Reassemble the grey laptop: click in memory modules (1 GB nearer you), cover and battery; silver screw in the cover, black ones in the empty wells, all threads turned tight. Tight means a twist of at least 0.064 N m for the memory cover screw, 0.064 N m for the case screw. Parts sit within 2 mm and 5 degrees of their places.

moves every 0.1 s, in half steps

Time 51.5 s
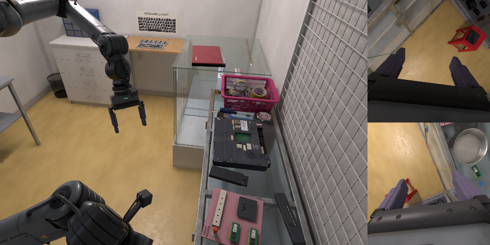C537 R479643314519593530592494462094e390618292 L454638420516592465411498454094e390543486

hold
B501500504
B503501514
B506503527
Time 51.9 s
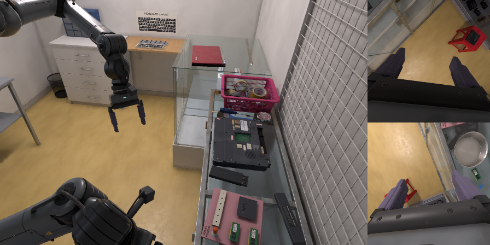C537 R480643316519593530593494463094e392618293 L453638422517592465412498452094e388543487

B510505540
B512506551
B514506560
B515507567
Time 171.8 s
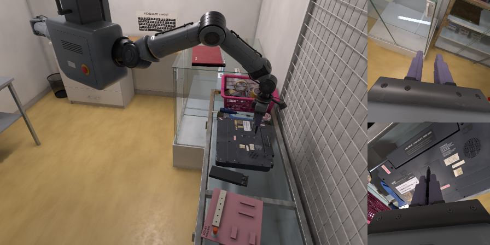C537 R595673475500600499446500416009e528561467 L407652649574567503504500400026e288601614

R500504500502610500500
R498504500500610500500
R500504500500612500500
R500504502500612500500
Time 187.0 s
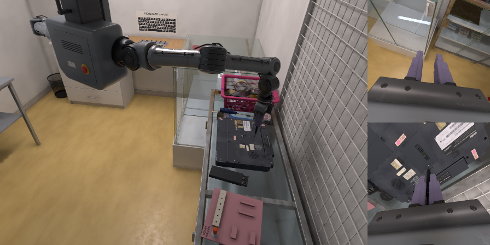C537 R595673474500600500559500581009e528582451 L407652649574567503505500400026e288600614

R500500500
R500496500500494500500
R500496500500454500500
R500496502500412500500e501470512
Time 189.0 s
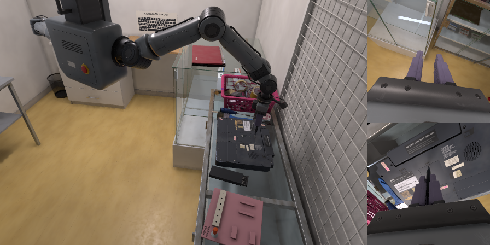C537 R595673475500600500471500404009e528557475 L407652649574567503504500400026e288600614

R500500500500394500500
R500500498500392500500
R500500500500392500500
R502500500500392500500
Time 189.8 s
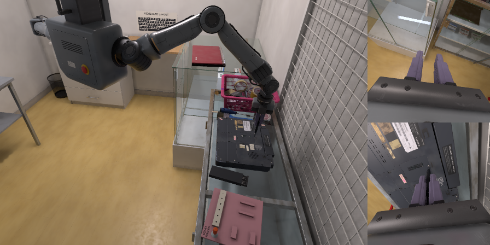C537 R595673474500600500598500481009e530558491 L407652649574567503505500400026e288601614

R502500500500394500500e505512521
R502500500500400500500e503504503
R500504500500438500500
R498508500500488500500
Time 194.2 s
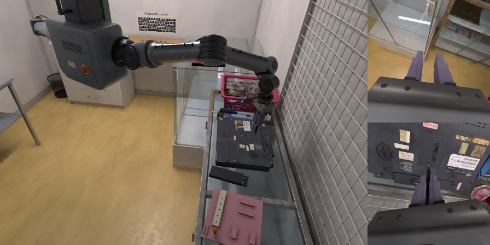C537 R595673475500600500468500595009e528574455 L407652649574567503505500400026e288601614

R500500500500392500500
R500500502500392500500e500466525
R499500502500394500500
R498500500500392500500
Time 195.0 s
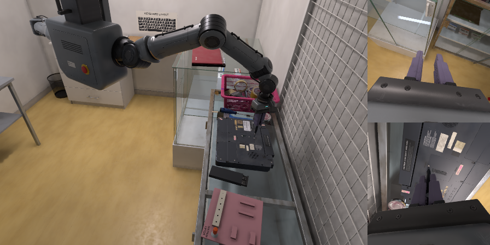C537 R595673475500600500405499468009e528561466 L407652649574567503505500400026e288601614

R500500500500392500500
R500500500502394500500
R500500498502394500500
R500500498500392498500
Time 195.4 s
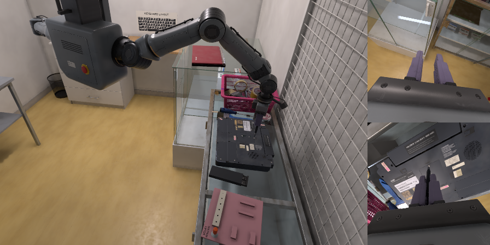C537 R595673475500600500470500405009e528558473 L407652649574567503505500400026e288601614

R500500500500392498500
R500500500500392500500e504494542
R501500498500392500500
R502498500500392500500
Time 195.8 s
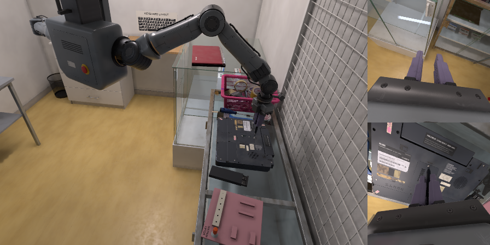C537 R595673475500600500542500409009e529556482 L407652649574567503505500400026e288600614

R500498500500392500500
R500500500500392500500
R502500500500392500500
R502500500500392500500
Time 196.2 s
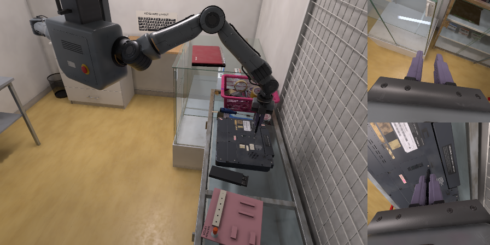C537 R595673474501600500595499470009e530557490 L407652649574567503505500400026e288600614

R500500500500394502500
R500500500500400502500e504510516
R500504500500438500500
R500508500500488500500e500500490
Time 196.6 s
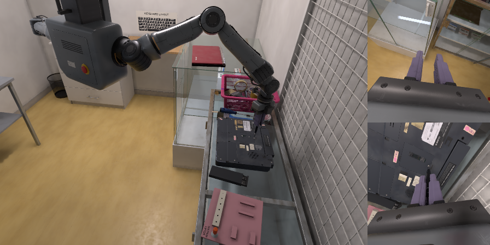C537 R595673475500600500589500546009e531560494 L407652649574567503504500400026e288600614

R498506500500544500500
R498504500500588500500
R498504500502606500500
R498504500502612500500
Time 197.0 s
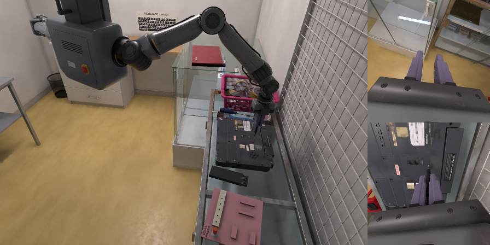C537 R595673474500600500600500495009e530557487 L407652649574567503504500400026e288601614

R498504500500612500500
R498504500500612500500
R498504500500610498500
R498504500500610500500
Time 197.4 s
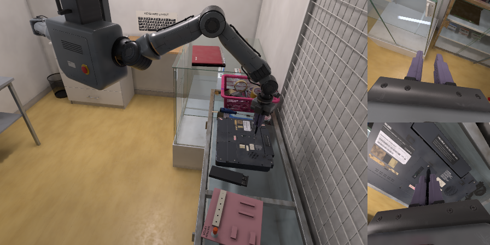C537 R595673475500600500563500422009e529557479 L407652649574567503504500400026e288601614

R498504500502612500500
R499504502502612500500
R499504502500612500500e498512467
R499504502500612500500
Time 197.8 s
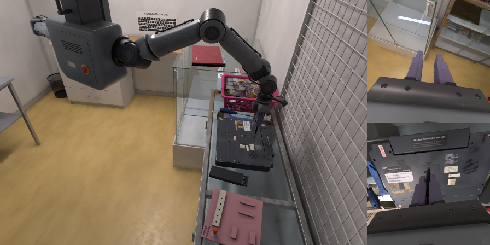C537 R595673475500600500484500401009e528559471 L407652649574567503504500400026e288601614

R498504500500610500500
R498504500502610500500
R498504500502612500500
R500504502500612500500
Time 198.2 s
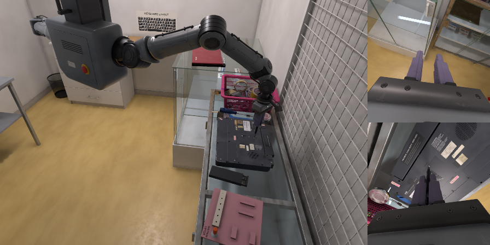C537 R595673475500600500416500446009e528563463 L407652649574567503504500400026e288601614

R500504502500612502500
R500504500502612500500e500528473
R498504500502610500500
R498504500500610500500
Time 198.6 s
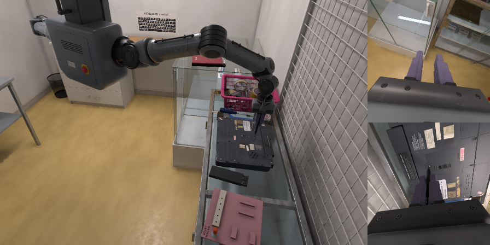C537 R595673475500600500403500526009e528570458 L407652649574567503504500400026e288601614

R500504500500612500500e502530483
R500504500502612500500
R500504500502610500500
R498504500500612500500
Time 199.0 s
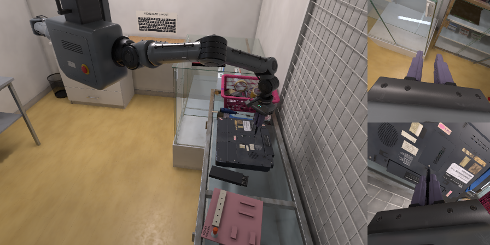C537 R595673475500600500446500584009e528577454 L407652649574567503504500400026e288600614

R498504500500612500500e500522490
R498504500502610500500e501516494
R500504500502610500500
R498504500502604500500e500520492
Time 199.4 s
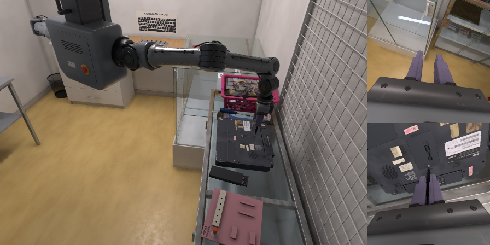C537 R595673475500600499526500597009e529582452 L407652649574567503505500400026e288601614

R498504500502566500500
hold
hold
R500504502500502502500
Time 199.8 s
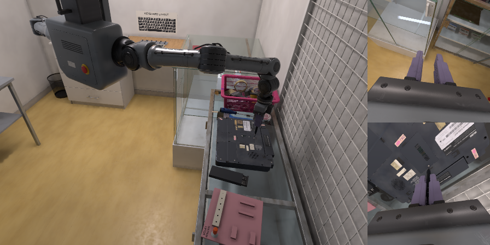C537 R595673474500600500560500580009e528582451 L407652649574567503504500400026e288600614

hold
hold
R498500500
R498496500502494500500
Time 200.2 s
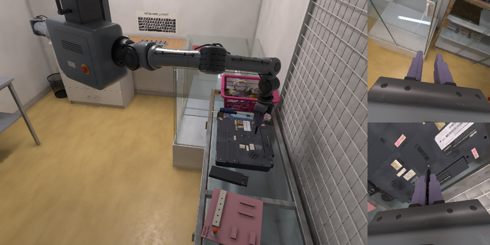C537 R595673474500600500561500579009e529583451 L407652649574567503505500400026e288600614

R500496502500456500500
R502496500500416500500e498468511
R500498500500398500500
R500498500500396500500
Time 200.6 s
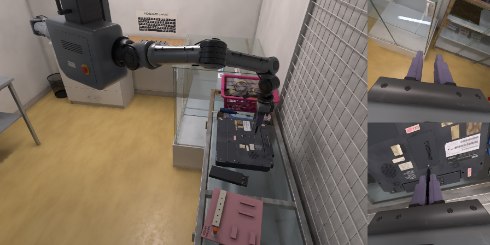C537 R595673475500600500511500599009e528577453 L407652649574567503505500400026e288601614

R499500502500396500500
R500500502500394500500
R500500500500394500500e499464523
R500500500500396500500
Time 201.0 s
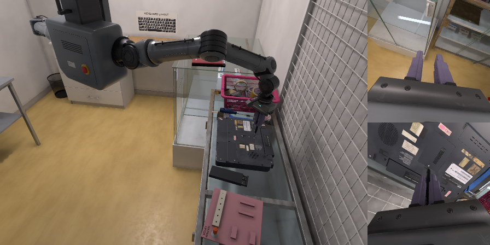C537 R595673475500600500436500576009e528571457 L407652649574567503505500400026e288601614

R500500500500396500500
R500500500500396500500
R498500500500396500500
R498500500500396500500e497470530
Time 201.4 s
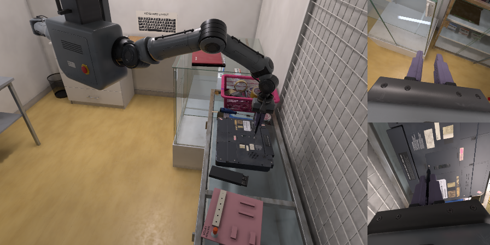C537 R595673475500600500400500506009e528564463 L407652649574567503505500400026e288601614

R500498500502396500500
R500498500502394500500
R500500500500394498500
R500500500500396498500
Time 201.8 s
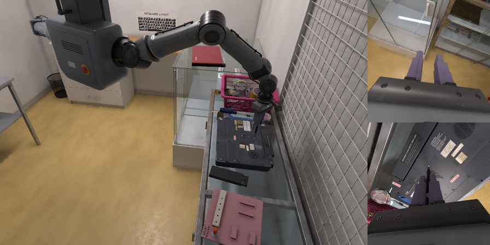C537 R595673475500600500427500431009e528559469 L407652649574567503505500400026e288601614

R500500500500396500500
R500500498500396500500e504488540
R500500498500396500500
R500500500500396500500
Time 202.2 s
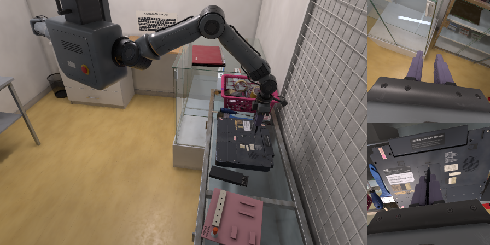C537 R595673475500600500489500401009e528556478 L407652649574567503505500400026e288601614

R502500500500396500500
R502498500500396500500
R502498500500394500500
R500500500500402500500
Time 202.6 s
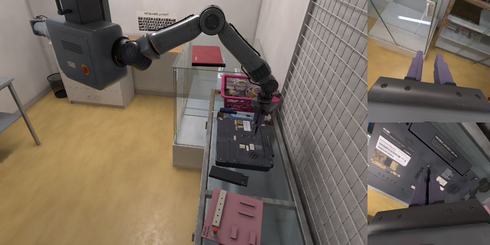C537 R595673475500600500564500424009e529556485 L407652649574567503505500400026e288601614

R498506500502442500500
R498510500502488500500
R498506499500542500500
R498506500500586500500
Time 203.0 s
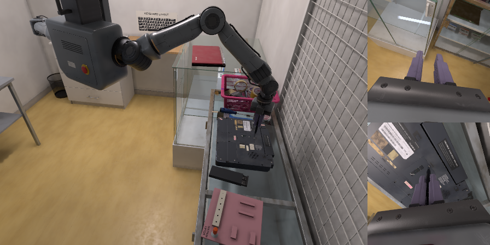C537 R595673475500600500580500440009e529557486 L407652649574567503504500400026e288601614

R498506500500604500500e499500469
R498506500500608502500
R498506500500608500500
R496506501500608500500
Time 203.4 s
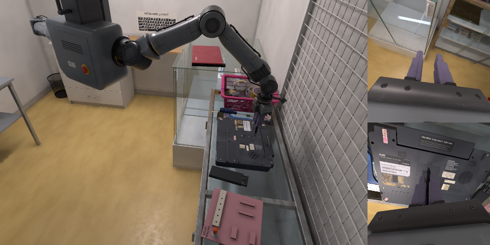C537 R595673475500600500514500401009e529557479 L407652649574567503504500400026e288601614

R496506499502608500500
R496506501502610501500
R496506501500608502500
R496506501500608502500e501518471
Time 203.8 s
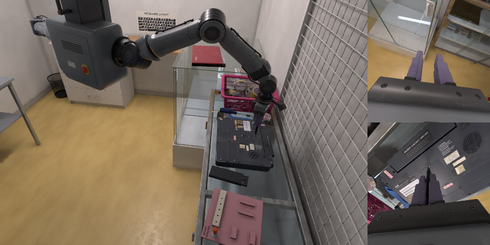C537 R595673475501600499437500422009e528559470 L407652649574567503504500400026e288601614

R496506501502608501500
R498506500502608501500
R499506502502608500500
R497506503500608500500
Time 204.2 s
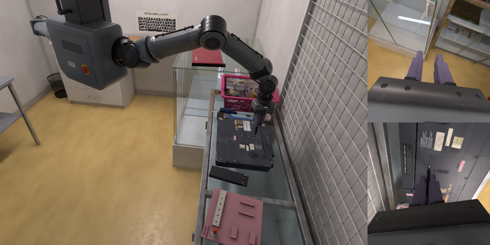C537 R595673475500600500402500482009e528563463 L407652649574567503504500400026e288601614

R499506502502608500500
R498506500502608501500e503530477
R498506500502608501500
R498506500502610500500
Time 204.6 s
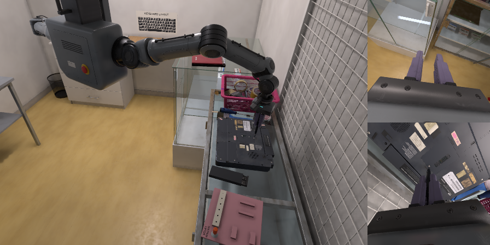C537 R595673475500600499426500567009e528570458 L407652649574567503505500400026e288600614

R499506502502608500500
R499506502502608500500
R499506502502608500500e500534482
R498506500502608501500
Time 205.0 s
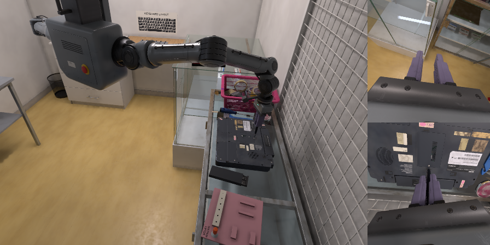C537 R595673475500600500497500600009e528577454 L407652649574567503505500400026e288601614

R498506500502608501500
R496506501502602500500
R496506501500564500500
R496506501500524502500
